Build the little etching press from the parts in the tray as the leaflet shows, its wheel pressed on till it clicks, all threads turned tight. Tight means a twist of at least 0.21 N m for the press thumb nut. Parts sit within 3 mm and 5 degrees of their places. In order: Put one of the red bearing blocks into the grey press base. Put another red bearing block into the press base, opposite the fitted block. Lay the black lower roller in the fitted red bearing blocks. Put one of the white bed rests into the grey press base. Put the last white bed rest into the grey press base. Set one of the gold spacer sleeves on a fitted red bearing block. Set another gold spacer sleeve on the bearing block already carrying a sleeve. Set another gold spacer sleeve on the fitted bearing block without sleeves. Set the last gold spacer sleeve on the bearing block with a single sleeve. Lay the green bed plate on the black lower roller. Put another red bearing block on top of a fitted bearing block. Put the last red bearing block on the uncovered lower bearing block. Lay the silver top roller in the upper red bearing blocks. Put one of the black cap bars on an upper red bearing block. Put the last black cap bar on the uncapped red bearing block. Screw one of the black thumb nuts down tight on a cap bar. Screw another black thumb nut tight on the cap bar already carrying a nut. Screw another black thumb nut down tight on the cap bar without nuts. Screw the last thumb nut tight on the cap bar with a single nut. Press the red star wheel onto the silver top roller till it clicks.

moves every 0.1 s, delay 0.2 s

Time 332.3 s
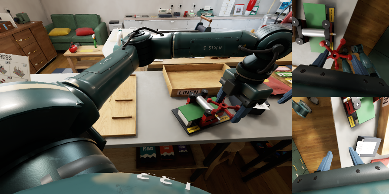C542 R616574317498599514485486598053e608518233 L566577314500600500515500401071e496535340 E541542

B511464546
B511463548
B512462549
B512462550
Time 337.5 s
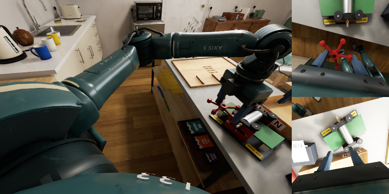C542 R616574317498599514485486598053e608518234 L566577314500600500515500401071e497535341 E541542

B491468541
B492471538
B493473535
B493476532
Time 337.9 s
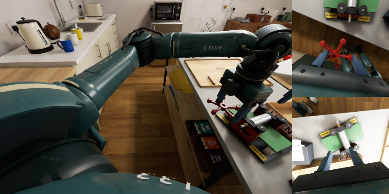C542 R616574317498599514485486598053e608518234 L566577314500600500515500401071e496535341 E541542

B494478529
B495481525
B496484521
B496488516
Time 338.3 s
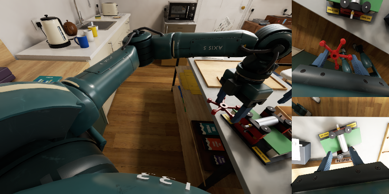C542 R616574317498599514485485598053e609518234 L566577314500600500515500401071e496535340 E541542

B497491512
B498494508
B499497504
hold
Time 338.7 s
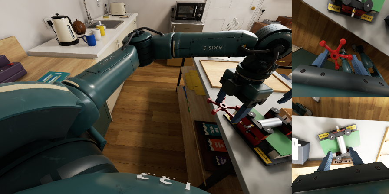C542 R616574317498599514485485598053e609518234 L566577314500600500515500401071e496535340 E541542

hold
R503506501501500500500 L505505500502500489500
R506511502502499501500 L511512500505499476500
R506514502503499501500 L515516501507499465500
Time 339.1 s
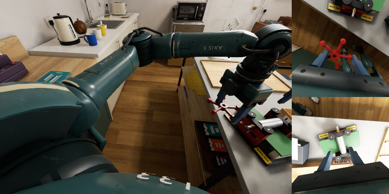C542 R616574317498599515485485598053e609518234 L567577314502600500515500401071e496535339 E541542

R505513502503499500500 L517516501508499459500
R505512502502499500500 L516514500508499460500
R505510501502499500500 L514512499508500463500e466531504
R505507501 L511510498506500470500
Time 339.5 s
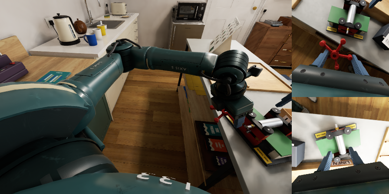C542 R619580318497598518484482597053e611522233 L573584314552585509517500401071e481543345 E541542

L506505498503500482500
R500501500 L503502500502500491500
L502501501502500495500
R500500500 L502501500501500495500
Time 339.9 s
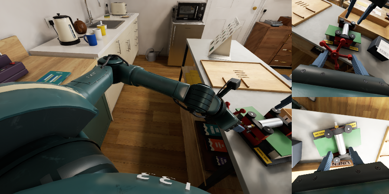C542 R620582318497598520483480597053e611523233 L577587312579560513517500401071e470555346 E541542

L502501500501500495500
L501502500502500495500e495513497
L501502501502500495500
L502502501501500495500
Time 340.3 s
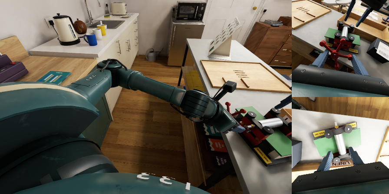C542 R620582318497598520483480597053e611523233 L578587312583554514516500401071e468559345 E541542

L502501500501500495500
L503501495501501494500e497519494
L507499487501503494500e498547481
L506499489501503494500e496570465
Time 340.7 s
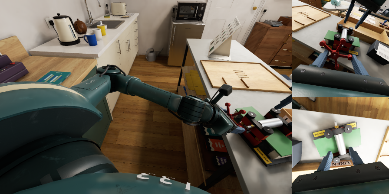C542 R620582318497598520483480597053e611524233 L578588312587547514516500401071e466564344 E541542

L499505503501499496500e489576452
L500504501501500496500e495572439
L504499494501502494500e506567426
L501502498501500495500e510558414
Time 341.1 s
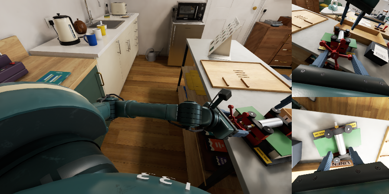C542 R620582318497598520483480597053e611523233 L580587311591539513515500401071e464589331 E541542

L498512506501497491500e501546409
L502514505503498479500e488529420
L508512501506499472500e483516443
L513516500505499479500e494507467
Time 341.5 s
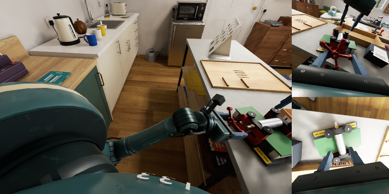C542 R620582318497598520483480597053e611523233 L581589312595526515516499401071e465613297 E541542

L518522500502499490500e507502484
L520522501e514500493
L518517502e515499498
L511510501e510499500
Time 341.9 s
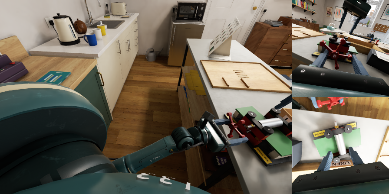C542 R620582318497598520483480597053e611523233 L587596312598500517517500402071e463617280 E541542

L504503500e504500500
Le501500500
hold
hold
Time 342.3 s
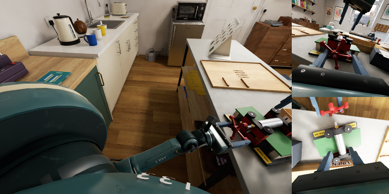C542 R620582318497598520483480597053e611523233 L591600313598500517517500402071e467617279 E541542

hold
R500510503501500501500 L503498499501501500500
R499521505 L506496498
R499526506 L507496498501501499500
R499524505 L507496498501501499500e508500497
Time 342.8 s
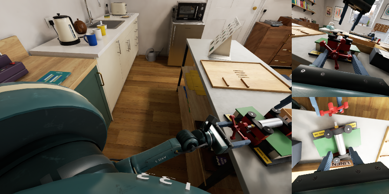C542 R620584319497598520483479596053e612524233 L592599313599500517517500401071e467617280 E541542

R499521505 L507495498501501499500e509500494
R499519504 L506495497501501499500
R499517504 L503497499
R499516503
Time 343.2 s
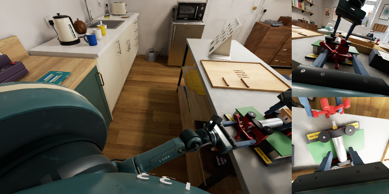C542 R620594321496598520483479596053e611530236 L595597312599499516516502401071e471617279 E541542

R500509502
R500503501
hold
R499500500500500500473
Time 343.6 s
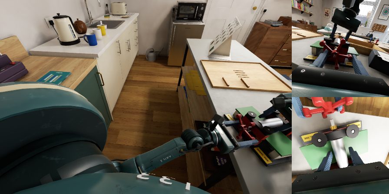C542 R620600322496598521483479596053e610533238 L595597311599498515515502401071e471617279 E541542

hold
hold
hold
hold
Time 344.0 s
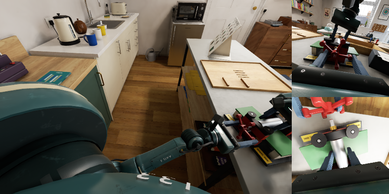C542 R619600323496598521483479596039e610533238 L595597311599498515515502401071e471617279 E541542

hold
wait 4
L505500501500499500500
L509499502
L509499502500499500500
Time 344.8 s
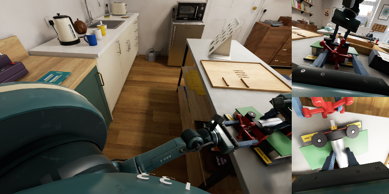C542 R620600322496598520483479596036e610533238 L595597312599498515515502401071e471617279 E541542

L507500502
L506500501
L506499501
L507500501e505498507
